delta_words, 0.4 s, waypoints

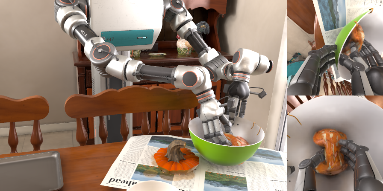R 279 478 893, 40 84 -37, -68 0 -74, 31, tips 0 -26 145, 23 19 148, 0 22 148, -23 21 148. L 329 454 998, -21 89 -40, -42 -45 -79, 0, tips 0 10 145, 23 -3 145, 0 -6 146, -23 -3 145. Camera 1306, 0 34 94, 100 -1 0

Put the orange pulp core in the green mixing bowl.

R up 7 tipaway 0 open 77t500462499i500542499m500538499r500540499 L right 0 tipaway 0 open 1t500490496i500504498m500510495r500503498
